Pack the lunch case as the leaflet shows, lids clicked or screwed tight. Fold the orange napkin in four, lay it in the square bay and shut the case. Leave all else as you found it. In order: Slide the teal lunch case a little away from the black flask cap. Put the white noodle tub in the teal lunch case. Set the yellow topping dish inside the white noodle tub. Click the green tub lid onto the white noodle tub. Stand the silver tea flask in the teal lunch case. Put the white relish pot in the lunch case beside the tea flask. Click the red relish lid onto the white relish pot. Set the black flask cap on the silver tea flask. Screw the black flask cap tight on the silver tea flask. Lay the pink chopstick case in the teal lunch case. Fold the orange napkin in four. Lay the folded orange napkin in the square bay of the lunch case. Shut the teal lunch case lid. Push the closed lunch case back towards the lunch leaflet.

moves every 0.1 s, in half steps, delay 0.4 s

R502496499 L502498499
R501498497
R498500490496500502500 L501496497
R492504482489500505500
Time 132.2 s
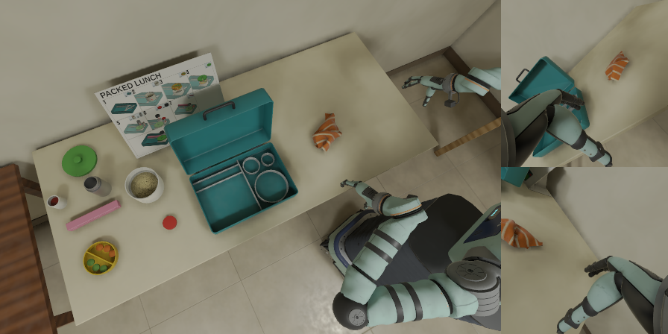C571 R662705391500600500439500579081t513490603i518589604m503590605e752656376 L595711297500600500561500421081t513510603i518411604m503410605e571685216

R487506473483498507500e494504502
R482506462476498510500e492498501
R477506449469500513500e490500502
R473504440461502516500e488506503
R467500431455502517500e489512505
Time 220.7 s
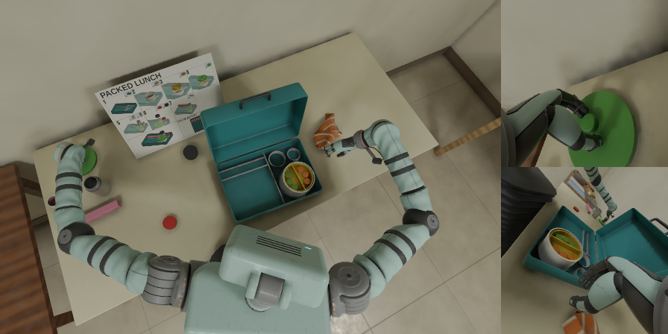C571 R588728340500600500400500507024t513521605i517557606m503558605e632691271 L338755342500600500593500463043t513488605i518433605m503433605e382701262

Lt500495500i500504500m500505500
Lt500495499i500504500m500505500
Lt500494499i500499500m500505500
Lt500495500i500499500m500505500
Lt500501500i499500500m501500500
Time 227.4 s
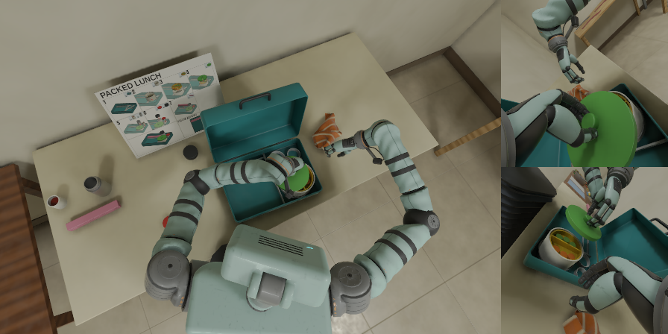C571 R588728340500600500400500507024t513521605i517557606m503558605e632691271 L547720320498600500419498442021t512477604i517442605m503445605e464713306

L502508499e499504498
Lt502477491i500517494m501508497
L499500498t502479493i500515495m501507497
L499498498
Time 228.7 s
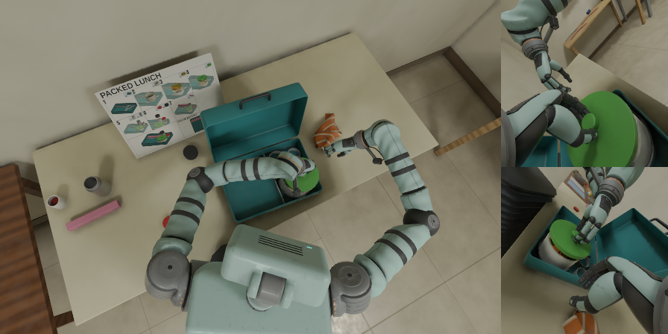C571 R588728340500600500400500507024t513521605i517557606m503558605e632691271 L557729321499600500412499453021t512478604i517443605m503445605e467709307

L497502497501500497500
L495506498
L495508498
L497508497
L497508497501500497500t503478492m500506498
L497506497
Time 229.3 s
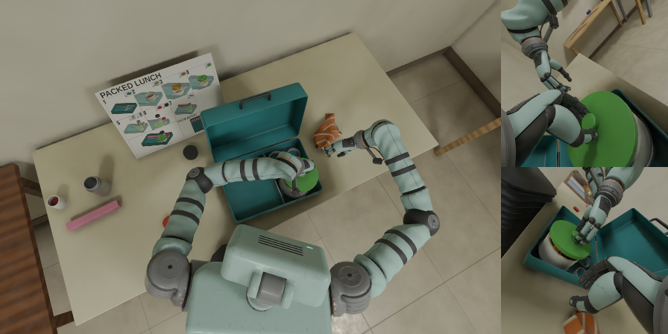C571 R588728340500600500400500507024t513521605i517557606m503558605e632691271 L556730321500600500412500453021t512478604i517443605m503445605e466710307

L496504500
L497504499
L497504499
L497504499
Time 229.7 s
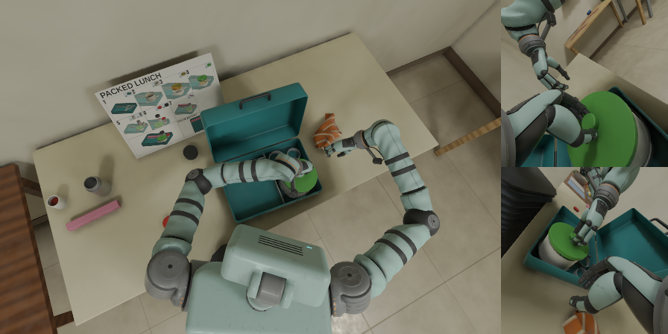C571 R588728340500600500400500507024t513521605i517557606m503558605e632691271 L556733321501600501412501453021t512478604i517443605m503445605e464713306

L498504496
L498504496
L497504499
L497504499
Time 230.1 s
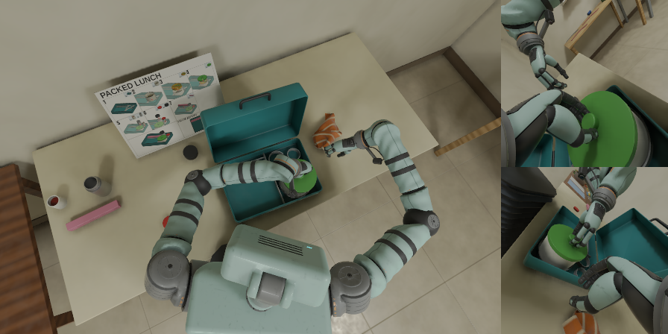C571 R588728340500600500400500507024t513521605i517557606m503558605e632691271 L555734321501600501412501453021t512477604i517442605m503445605e464714306

L497504499
L497504499
L497506499t503476491i500518494m501507497
L497508499t503473489i500520493m501509497
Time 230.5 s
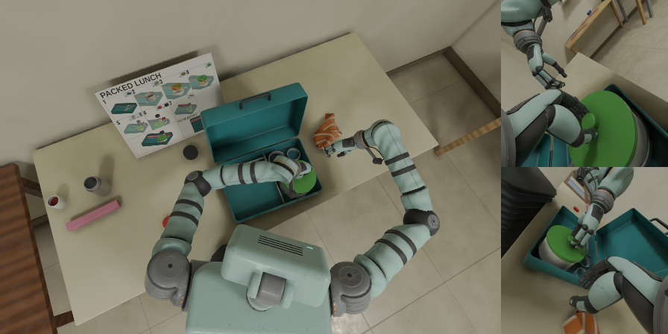C571 R588728340500600500400500507024t513521605i517557606m503558605e632691271 L556736321501600501412501453021t512477604i517442605m503445605e464715306

L497512499t504470487i499522492m501510496
L499514498
Li499521493
L497512499
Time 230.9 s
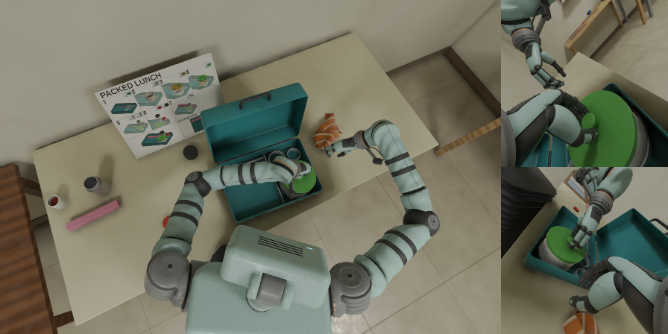C571 R588728339500600500400500507024t513521605i517557606m503558605e632691271 L555736321501600501412501453021t513477604i518442605m503445605e464715305

hold
hold
L499504498t501483494i499512497m501505498
L499496498t500498500i499501500m500501500
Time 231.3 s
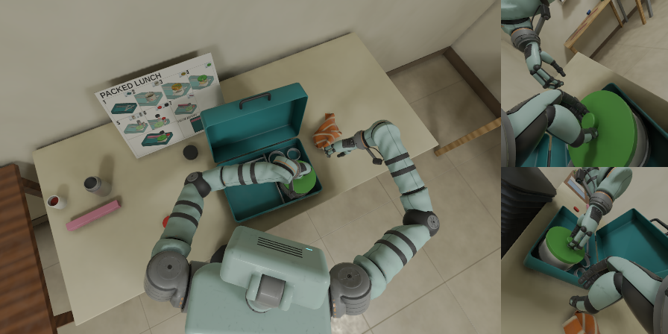C571 R588728339500600500400500507024t513521605i517557606m503558605e632691271 L555737321501600501412501453021t513477604i517442605m503445605e464715305

L498494496t500501500i500499500m500499500
L498492496t500501500i500498500m500498500
L497476497t500501500i500498500m500498500
L497458497t500501500i500497500m500497500
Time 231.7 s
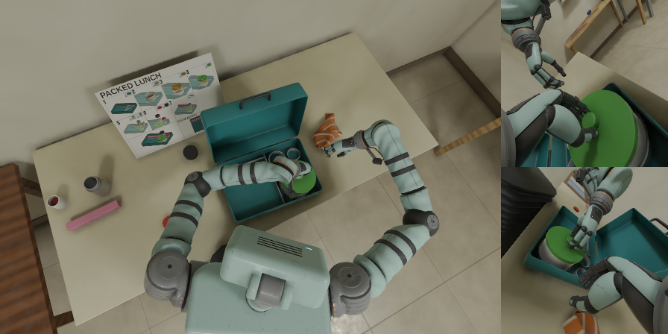C571 R588728340500600500400500507024t513521605i517557606m503558605e632691271 L555737321501600501412501453021t513477604i519442605m503445605e464715305

L499454498t500507500i500494500m500493500
L499458498i499496500
L497470499t499505500i499498500
L497484499
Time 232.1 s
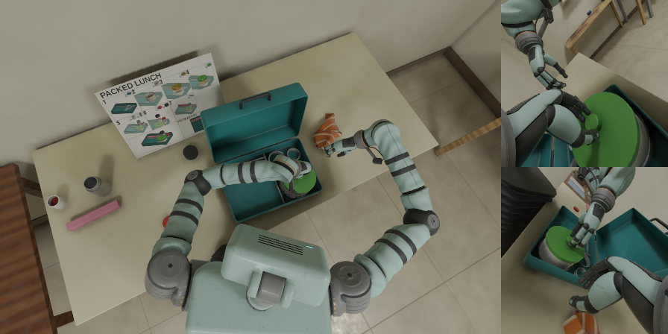C571 R588728340500600500400500507024t513521605i517557606m503558605e632691271 L555732321501600501412501453027t513480604i519439605m503442605e464712307

L497490497
hold
hold
hold
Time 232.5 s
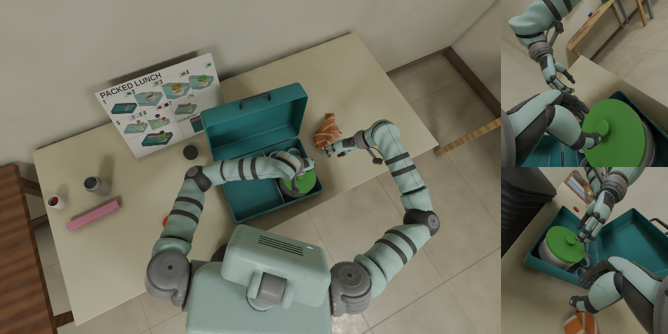C571 R588728340500600500400500507024t513521605i517557606m503558605e632691271 L556726321501600501412501453038t513486604i518435605m503436605e465708308

B499501504
B495502515
B490502530
B486503544
B482505556
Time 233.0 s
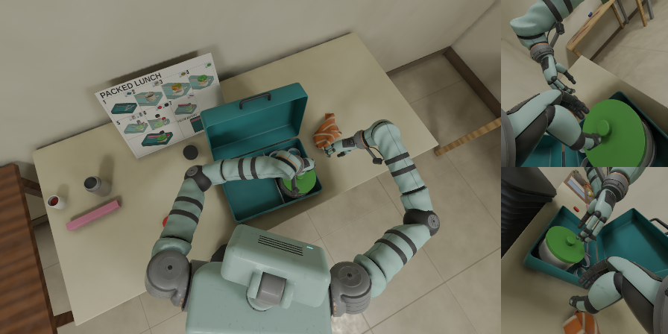C571 R588728340500600500400500507024t513521605i517557606m503558605e632691271 L555725321501600501412501453038t513486604i518435605m503436605e465708308

B479505564
B478505567
B478505567
B480505562
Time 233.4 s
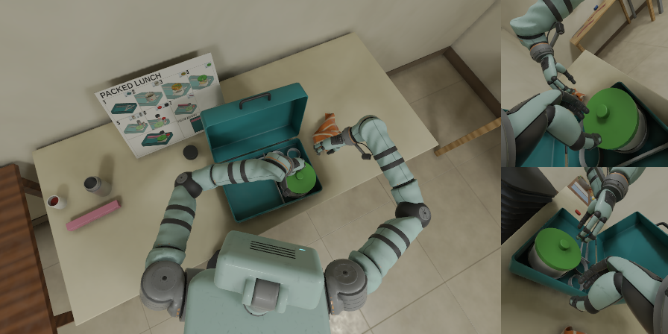C571 R572728343500600500400500496024t513521605i517557606m503558605e621691281 L542725321501600501417501444038t513486604i518435605m503436605e450708295

B482504555
B486503543
B491502528
B496501512
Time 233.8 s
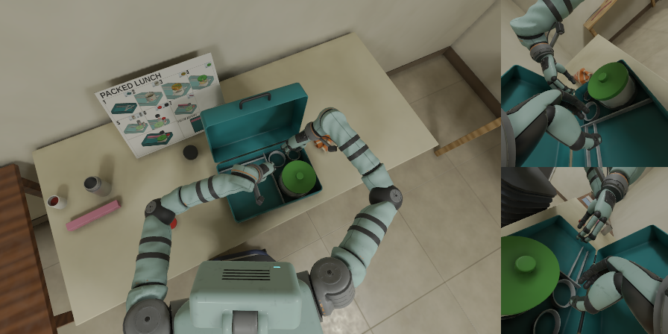C571 R544728343500600500402500478024t513521605i517557606m503558605e607691290 L518725316501600501429501430038t513486604i518435605m503436605e436708278

hold
hold
L499496498
hold
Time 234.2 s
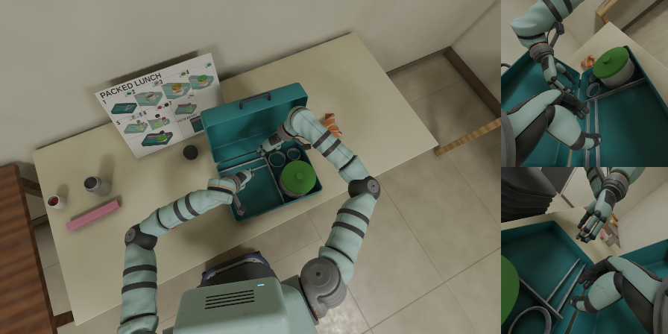C571 R524727340500600500406500465024t513521605i517557606m503558605e593691297 L502725310501600501439502421038t513486604i518435605m503436605e425708261

hold
hold
hold
hold
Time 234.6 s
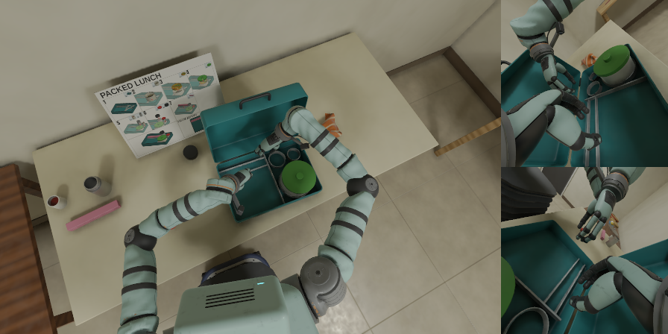C571 R524728341500600500406500465024t513521605i517557606m503558605e593691297 L502726310501600501439501421038t513486604i518435605m503436605e425708261

hold
hold
hold
hold
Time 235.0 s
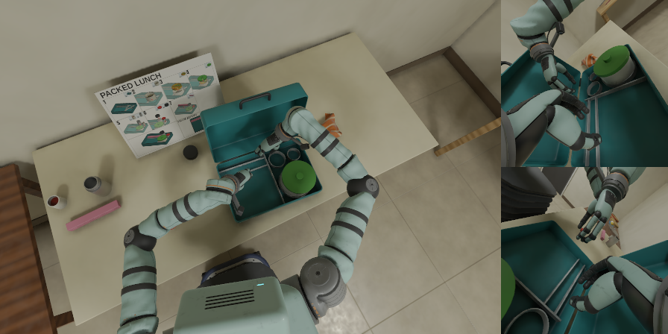C571 R524728340500600500406500465024t513521605i517557606m503558605e593691297 L502725310501600501439501421038t513486604i518435605m503436605e425708261

R481480480500510500500t500499500i500501500m500501500 L467494499500496500500t500502500i500499500m500498500
R459464465500522500500t500493500i500507500m500507500 L432490498500494500500t500507500i500493500m500492500
R436454466500530500500t500488500i500512500m500512500 L412488496500494500500t500513500i500488500m501487500
R417448472500534500500t500484500i500516500m500516500 L400490498500494500500t500512500i500488500m501488500
R411448479500536500500t500482500i500518500m500517500 L394492501500494500500
R409450484501536502500t500483500i500516500m500516500 L397492502498494501500m500497500e439506463
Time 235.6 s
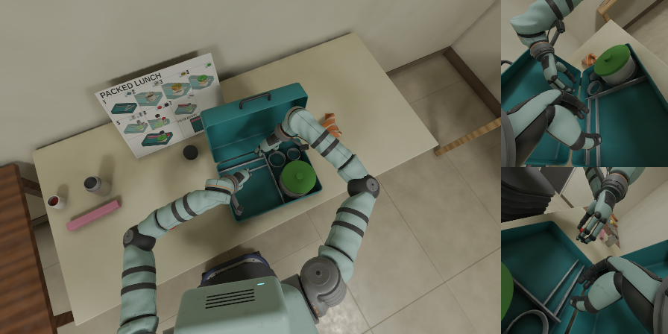C571 R523726339500600500405500468024t513521605i517558606m503558605e593690296 L499725311500600501440501420039t513486604i518435605m503435605e423708260

R408450486501536502500 L397492502498496501500
R407452489501536502500 L396494500
R404454492501536502500 L396496500500498500500
R405456496500536500500 L396496500
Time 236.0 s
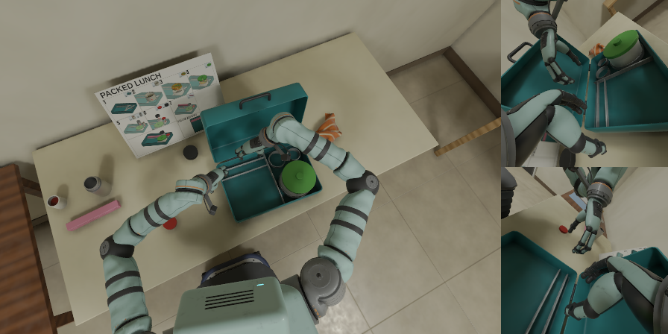C571 R503715333501600500400501496062t513502605i517578606m503577606e587684300 L475723311501600502444502417065t512499604i518422605m504422605e404709251

R405460501502536499500 L396494500499498503500e462500460
R406466504503536501500 L396494500
R410478512503536501500 L397494502
R413490521503536501500 L399492501
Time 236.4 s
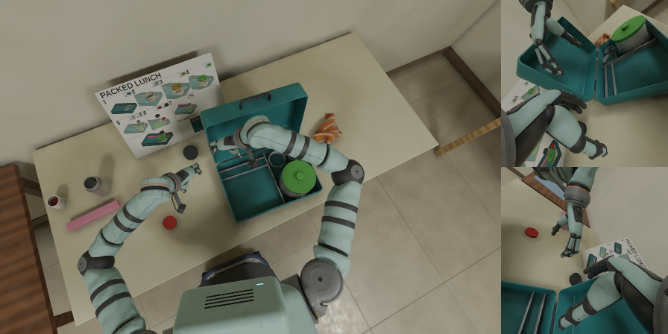C571 R485706331500600500402500521078t513494605i518585606m503584606e575679305 L454723311501600501446502416066t512500604i518421605m504422605e394709243

R425508533503538501500 L398492499
R439526541503538501500 L398490499
R459544543503536501500 L398488499e487492484
R476560542503536501500 L400484498501498502500e492490490
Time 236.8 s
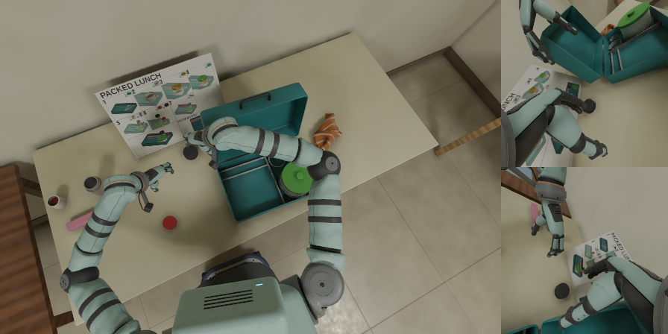C571 R464700333501600499411501547078t513494605i517585606m503585606e555671308 L431722312501600501446501416066t512500604i518421605m504422605e385708234

R489570537503536501500 L402484500501496502500
R496576532503536501500 L400484498499496503500
R500582526502538499500 L400484498498496501500
R501586519500538500500 L402488498500496500500
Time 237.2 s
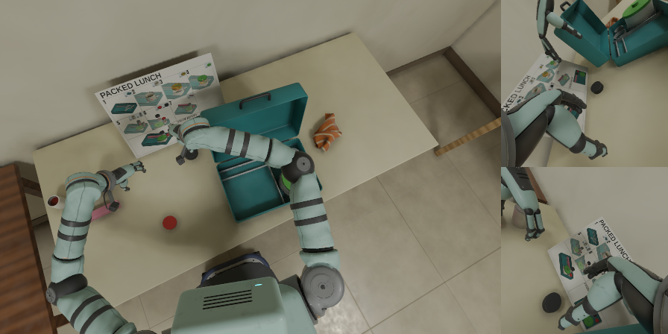C571 R450705341500600499428501569078t513494605i517585606m503585606e538671306 L407721312501600501446501416066t512500604i518421605m504422605e380706228

R504586514500536500500 L405500496501496502500
R506582508502532499500 L416512496499496503500
R506564504502520499500 L449522497
R504542500502510499500 L484530498502498504500
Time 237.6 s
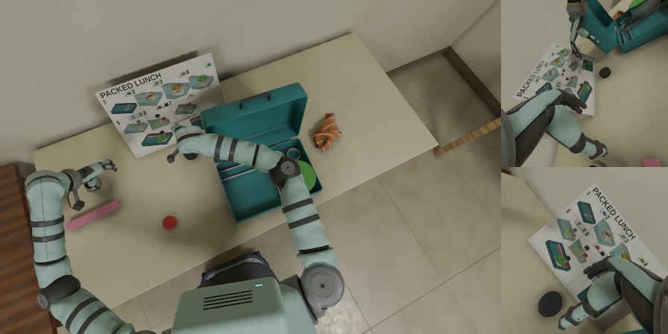C571 R447722349500600500450500587078t513494605i517585606m503585606e531678305 L384718312501600500448501414066t512500604i518421605m504422605e378701226

R506524500 L500522500502498504500
R504510498500502500500 L504510498
R504504498 L504502498
hold
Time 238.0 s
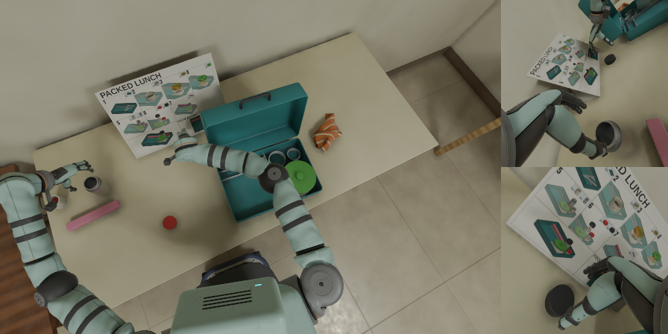C571 R447740351500600500471500596078t513494605i518585606m503585606e525687303 L366721312501600500450500413066t512500604i518421605m504422605e379698229

L504498498
hold
hold
hold
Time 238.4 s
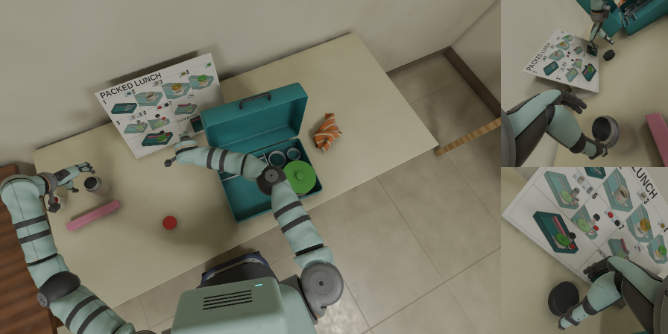C571 R447744351500600500473500596078t513494605i518585606m503585606e524689302 L365725312500600500451500413066t512500604i518421605m504422605e379700228

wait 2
R506496498 L506496498
R508496499 L507494497
Re498496501
L504496498
hold
R501498497
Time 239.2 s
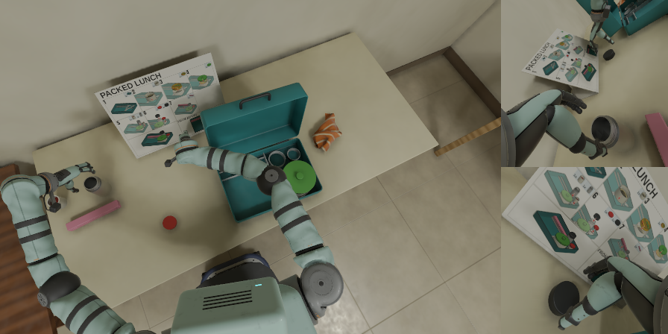C571 R447744351501600500473500596078t513494605i518585606m503585606e524689302 L366725312500600500451500413066t512500604i518421605m504422605e379700228

R503520497
R503542497501500502500
R501542497
R503534497
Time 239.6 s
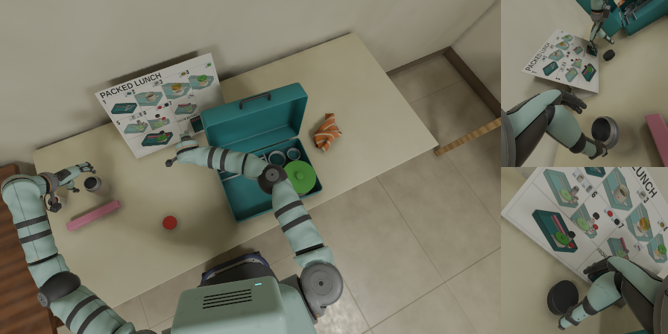C571 R448744352501600500473500596078t513494605i517585606m503585606e524688303 L366725312500600500451500413066t512500604i518421605m504422605e379700228

R504520498
R504508498
R503502497
hold
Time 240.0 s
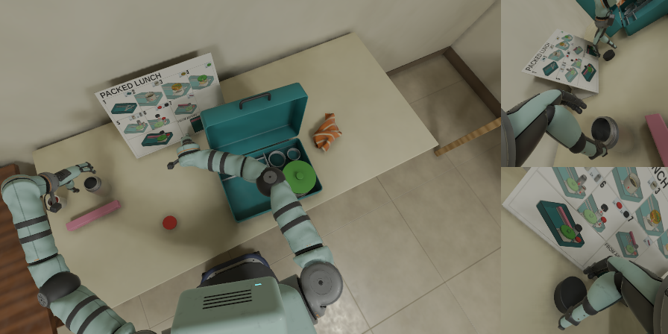C571 R448752352500600500473500596078t513494605i518585606m503585606e523694301 L366725312500600500451500413066t512500604i518421605m504422605e379700228

hold
R504496498
hold
hold
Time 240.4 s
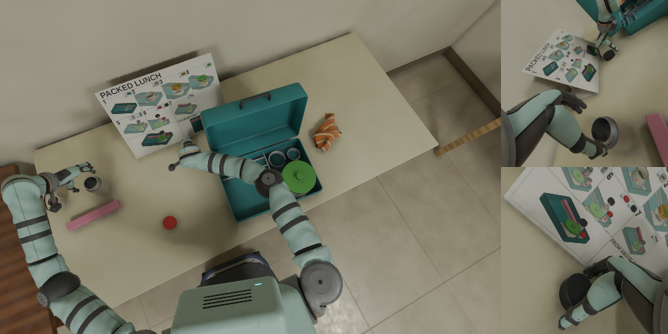C571 R448755352500600500473500596078t513494605i517585606m503585606e523695301 L366725312500600500451500413066t512500604i518421605m504422605e379700228

Rt500502500i500501500m500499500
Rt500504500i500498500m500496500
Rt500504500i500498500
Rt500504500m500496500
Rt500504500i500502499m500496500
Rt500504500m500495500
Rt500503500i500508498m500495500
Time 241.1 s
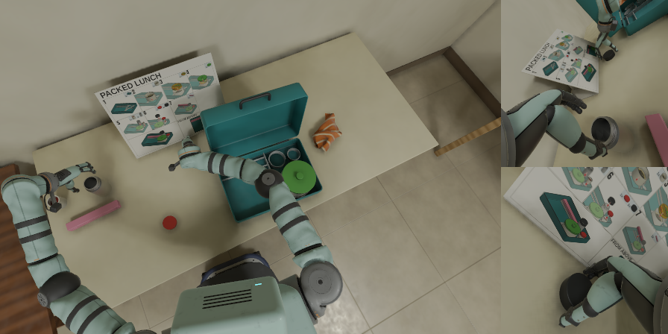C571 R448755352500600500473500596071t513497605i517581607m503582606e523695301 L366725312500600500451500413066t512500604i518421605m504422605e379700228

Rt500503500m500495500
Rt500503500m500495500
Rt500503500m500495500
Rt500501500m500500499
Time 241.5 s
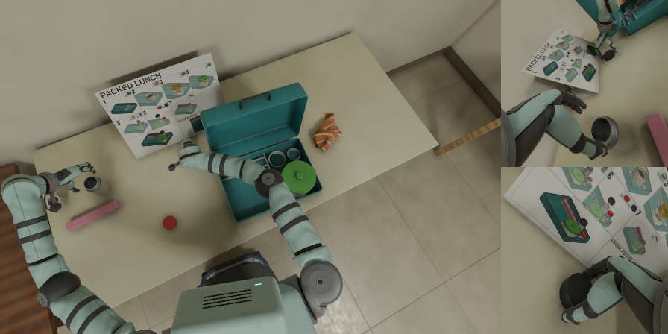C571 R448755352500600500473500596064t513502605i517581607m503576606e523695301 L366725312500600500451500413066t512500604i518421605m504422605e379700228

Rt500510500i500493502m500497499
Rt501524498i500484504m500492499
Rt502534494i500476503m500487498
R503494497t501530494m501485498
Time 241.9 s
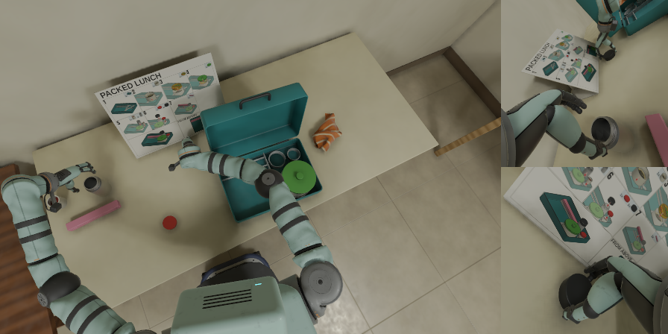C571 R448755352500600500473500596064t513504605i517587605m503573606e523695301 L366725312500600500451500413066t512500604i518421605m504422605e379700228

R503476497t501531493i499483500m501481497
R504456498t501531492m501480496
R504456498
R503464497m501482497
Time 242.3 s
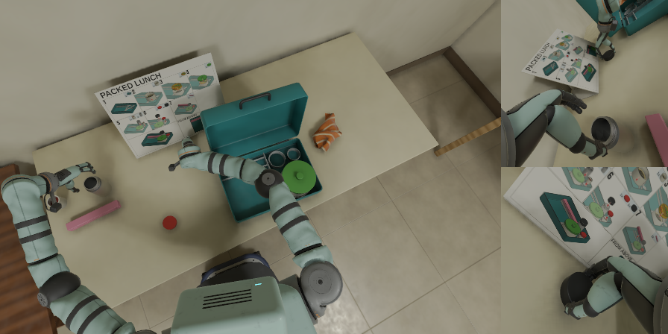C571 R448755352500600500473500596053t514510605i518576608m503575605e523695301 L366725312500600500451500413066t512500604i518421605m504422605e379700228

R504474498
R504486498
R503492497
hold
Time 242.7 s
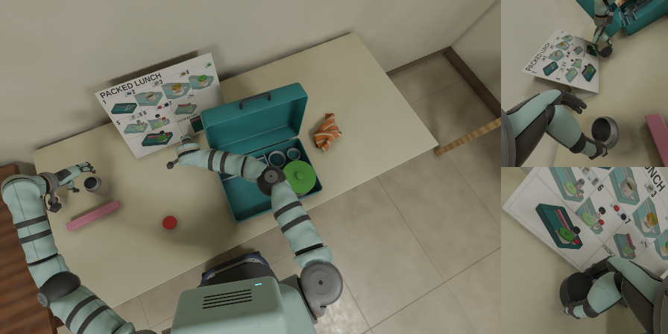C571 R448748351500600500473500596053t514509605i517574608m503574605e524691302 L366725312500600500451500413066t512500604i518421605m504422605e379700228

hold
R504496498
Rt499532492 Le498486501
Le491470493
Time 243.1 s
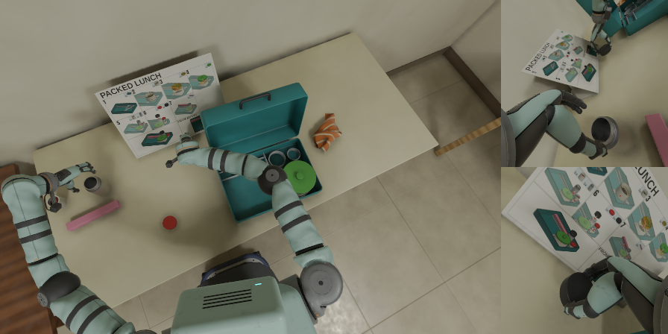C571 R448745351500600500473500596053t514509605i517575608m503574605e524690302 L366725312500600500451500413066t512500604i518421605m504422605e379700228

Le488462492
Le489460494
Le492460497
Le496462500
Le498462501
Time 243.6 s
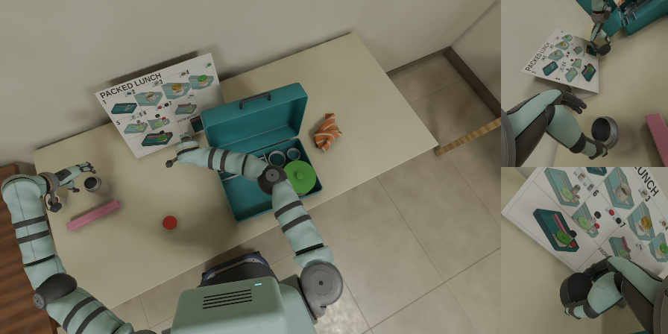C571 R448745352500600500473500596053t513509605i517575608m503574605e524690302 L366725312500600500451500413066t512500604i518421605m504422605e377697226

Le500468504
hold
hold
hold
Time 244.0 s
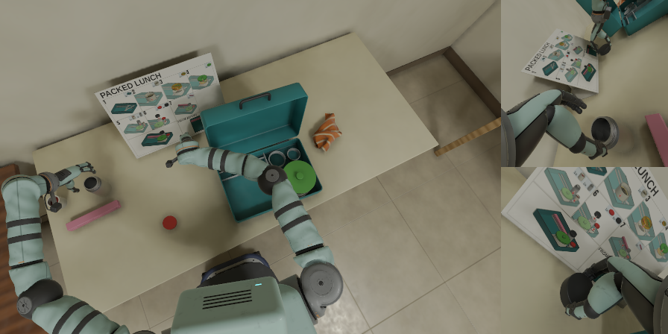C571 R448745352500600500473500596053t512509605i517575608m503574606e524690302 L366725312500600500451500413066t512500604i518421605m504422605e375688224

L503520501
L502544504
L501544502
Rt502531492i499486499 L502532499
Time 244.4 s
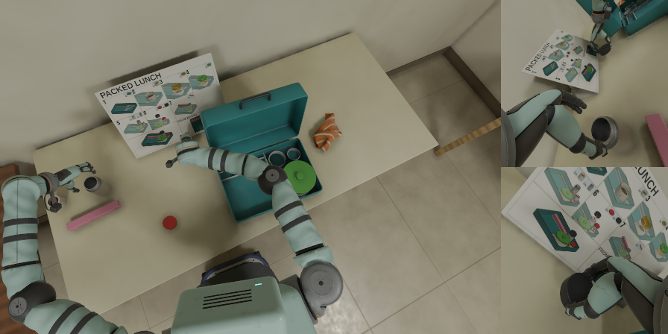C571 R448745352500600500473500596053t512509605i517575608m503574606e524690302 L366725312500600500451500413066t512500604i518421605m504422605e374684223

L503518497
L504506498
L504502498
hold
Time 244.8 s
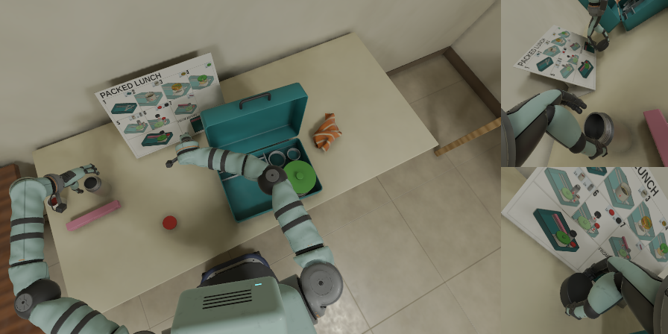C571 R448745352500600500473500596053t512509605i517575608m503574606e524690302 L365733313500600500451500413066t512500604i518421605m504422605e375688224

hold
hold
Lt500494500i500505500m500505500
hold
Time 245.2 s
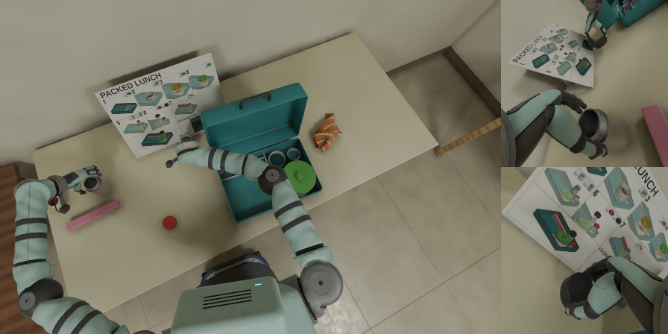C571 R448745352500600500473500596053t513509605i517575607m503574606e524690303 L365736313500600500451500413066t512500604i518421605m504422605e375690224

Lt500494500m500505500
Lt500494500i500504500m500505500
Lt500495500i500505500m500505500
Lt500495500m500505500
Lt500500501i500505500m500505500
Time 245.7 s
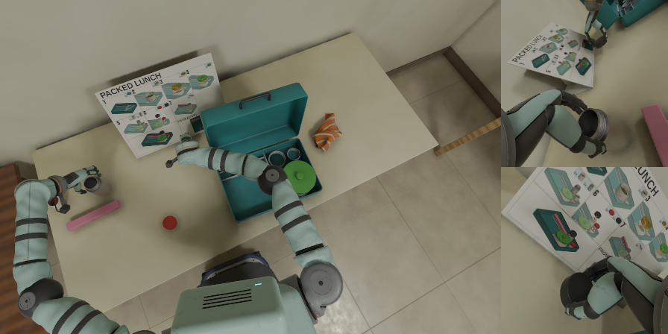C571 R448745352500600500473500596053t513509605i517575607m503574606e524690302 L365736313500600500451500413059t513496604i518425605m504425605e375689224

Lt500501500i500505500m500505500
Li500505500m499500500
Lt501487498i500506499m500503499
Lt502473495i499513498m500506498
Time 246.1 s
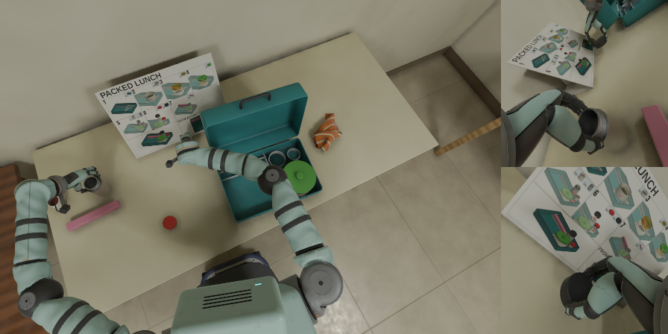C571 R448745352500600500473500596053t513509605i517575607m503574606e524690302 L365736313500600500451500413048t513491604i518430605m504431605e375689224

Lt503464490i499519495m500511497
L504484498t503466491i499520495
L504462498t503466491i499523495m501514497
L506452498t502466490
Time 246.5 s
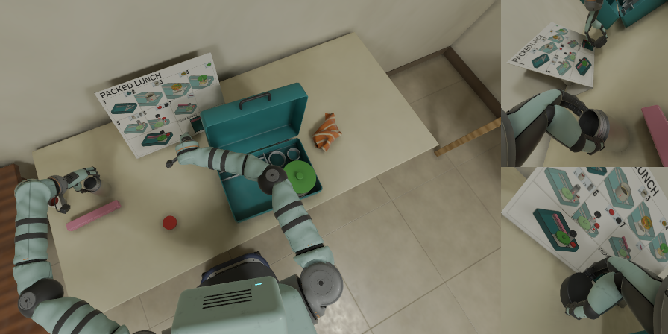C571 R448745352500600500473500596053t513509605i517575607m503574606e524690302 L365736313500600500451500413046t513492604i518434605m503433605e375689224

L505456496
L503468497t502468491i500520495m500512497
L502480499t503465490i500522495m500513497
L502488499
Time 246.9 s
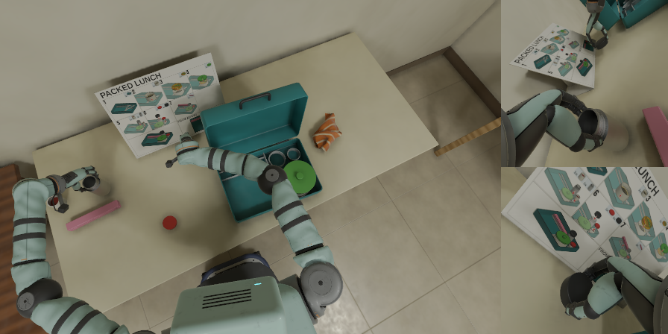C571 R448745352500600500473500596053t513509605i517575607m503574606e525690303 L365733313500600500451500413043t513489604i517433605m503433605e375688224

hold
L505494496
L505494496
hold
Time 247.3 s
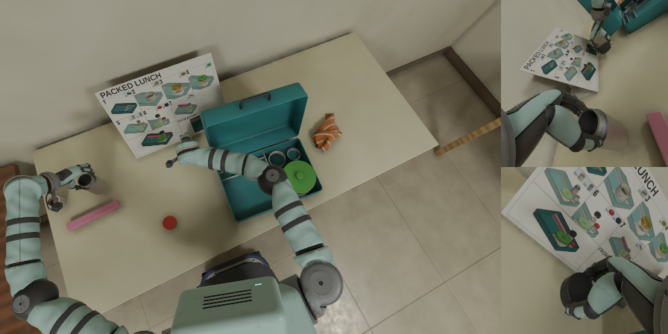C571 R448745352500600500473500596053t513509605i517575607m503574606e524690303 L365727313500600500451500413043t513489604i518434605m503434605e375685224

hold
R514484472500490500500e524488510 L507468497
R528472443500480500500e559476521 L516442496
R545464425500472500500e575474523 L548444484500502500500
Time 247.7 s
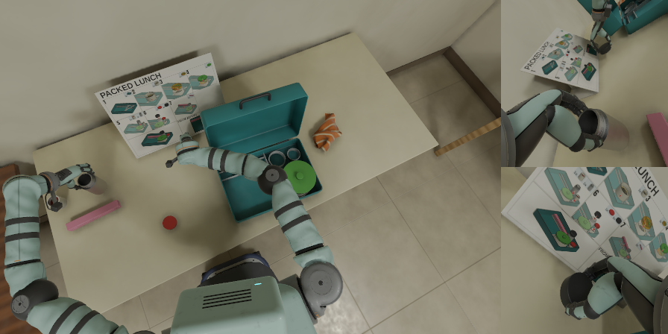C571 R448745352500600500473500596053t513509605i517575607m503574606e525690303 L366726313500600500451500413043t513489604i518434605m503434605e375685224

R555460419498468501500 L579462476500504500500
R562458420498466501500 L594478472e488480470
R568460428497466499500 L601492471499504498500e491484473
R579462441497466499500 L604498474499506498500
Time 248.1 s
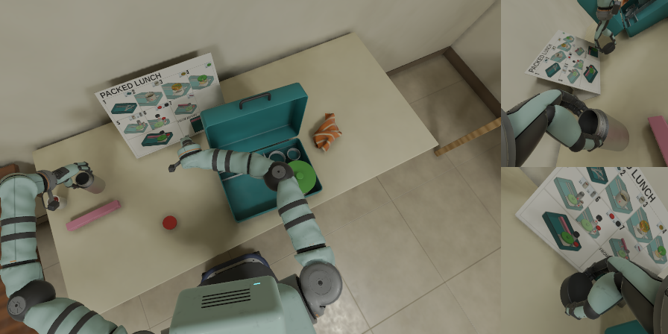C571 R451742344500600501463499593053t513509605i517575607m503574606e536685306 L368719312500600500451500413043t513489604i518434605m503434605e374681221

R588464452497464499500 L607500475499506498500
R596466471497464499500 L608496474499506498500
R601470488499466498500 L608492474499506498500
R603474503497466499500 L607490477499508498500
